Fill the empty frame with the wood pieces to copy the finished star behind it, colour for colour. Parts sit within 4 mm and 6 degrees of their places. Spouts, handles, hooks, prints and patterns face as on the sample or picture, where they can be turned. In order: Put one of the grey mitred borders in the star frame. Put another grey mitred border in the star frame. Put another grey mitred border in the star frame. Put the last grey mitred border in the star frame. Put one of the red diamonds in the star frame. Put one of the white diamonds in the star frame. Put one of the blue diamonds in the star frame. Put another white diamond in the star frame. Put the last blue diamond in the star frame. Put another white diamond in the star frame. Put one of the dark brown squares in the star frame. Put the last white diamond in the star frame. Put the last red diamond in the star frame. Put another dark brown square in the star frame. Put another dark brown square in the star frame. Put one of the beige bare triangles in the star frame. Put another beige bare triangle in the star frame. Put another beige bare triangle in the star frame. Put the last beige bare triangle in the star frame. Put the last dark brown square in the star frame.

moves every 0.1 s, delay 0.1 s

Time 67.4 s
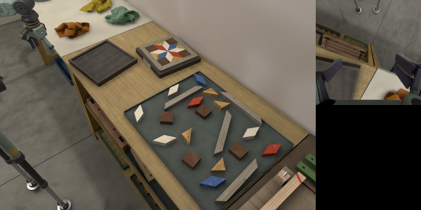C549 R356689503500600500414500551120e267644498

hold
B500499500
B500497500
B501493500
B502490499
B502487499
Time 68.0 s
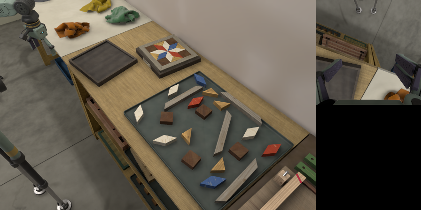C549 R357689502500600500414500551120e268644497

B502483499
B502480499
B503477499
B503474498
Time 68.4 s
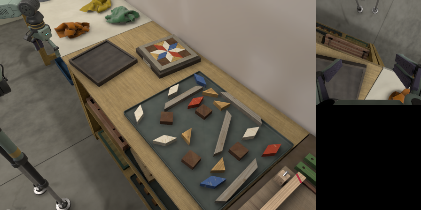C549 R364689499500600500414500551120e275644495

B504471498
B504469498
B504466498
B504464498
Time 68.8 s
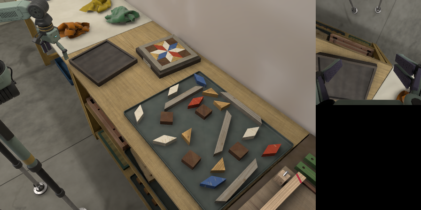C549 R376689494500600500414500551120e287644490

B505462498
B505461498
B505458498
B505457498
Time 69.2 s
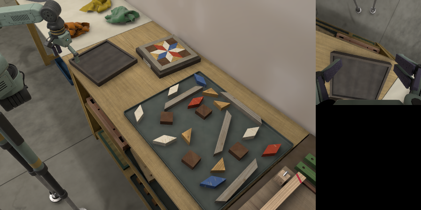C549 R391689487500600500415500552120e302644483

B506456497
B506455497
B506455497
B506455498
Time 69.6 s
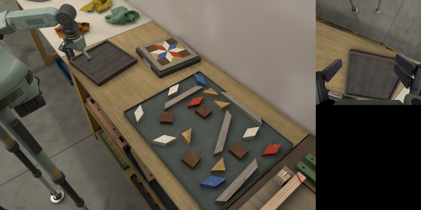C549 R409689479500600500415500553120e321644476

B506455497
B505455497
B505455497
B506455498
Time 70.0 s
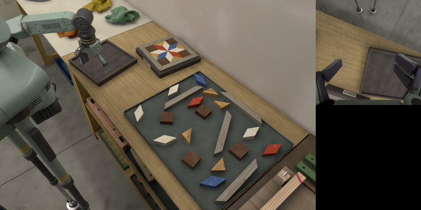C549 R428689470500600500415500553120e340644468

B506456498
B505458498
B505460497
B505460497
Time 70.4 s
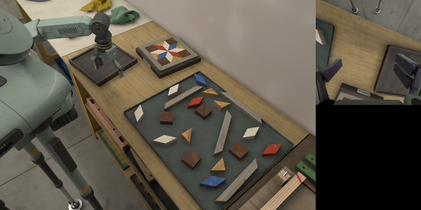C549 R446689461500600500416500554120e357644460

B505463498
B504464498
B504467498
B504469498
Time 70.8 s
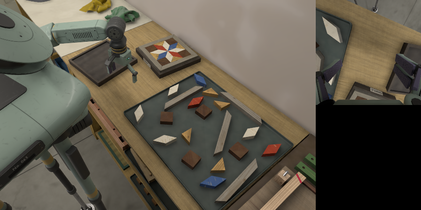C549 R460689454500600500416500554120e373644453

B504472499
B503474499
B503478499
B503480499
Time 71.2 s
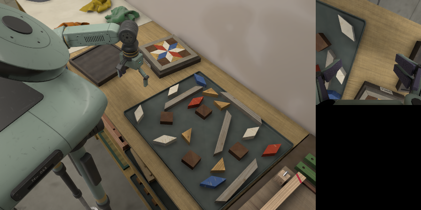C549 R474689448500600500416500555120e385644447

B502484499
B501487499
B501490499
B501493499
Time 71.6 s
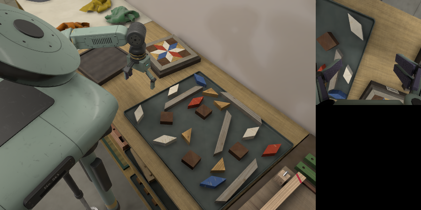C549 R481689444500600500417500555120e392644444

hold
hold
hold
hold
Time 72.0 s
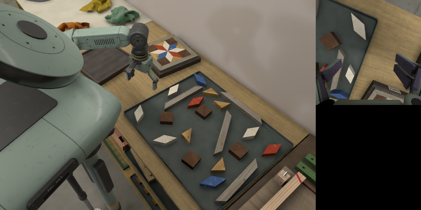C549 R482689443500600500417500555120e394644443

hold
R509500499500497500460
R520501497500494500460
R534502495500490500460e533492516
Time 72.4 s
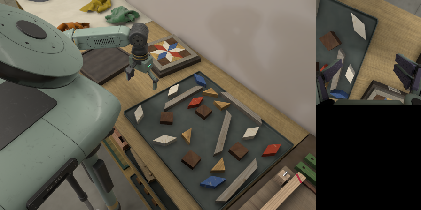C549 R484689443500600500416500554120e395643444

R543503495500487500460e544500524
R550503494500485500460e553505527
R553503493500484500460e555502522
R555504492500483499460e558506519
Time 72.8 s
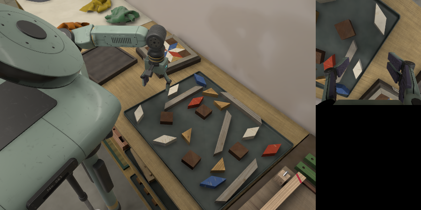C549 R501690441499600500407499538089e413642453

R555504493501483499460e557502512
R555504493501483499500e557505509
R555504493501484499500e557507505
R555505493500484499500e554504500
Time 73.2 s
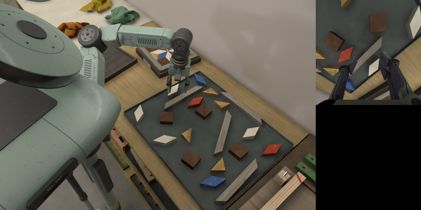C549 R522691438499600500401499517057e438643458

R555505493500483499500
R555505493501483499500
R554506493501484499500
R554506494500484499500
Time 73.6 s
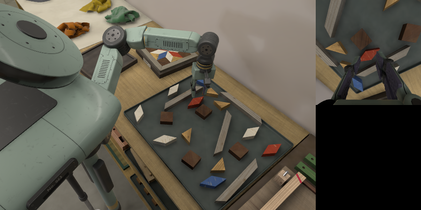C549 R548694434499600500401499489040e462644456

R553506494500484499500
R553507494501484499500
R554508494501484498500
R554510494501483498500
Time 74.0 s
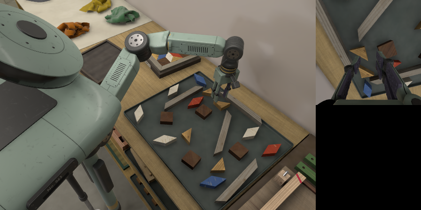C549 R571696431498600500406498466040e484645448

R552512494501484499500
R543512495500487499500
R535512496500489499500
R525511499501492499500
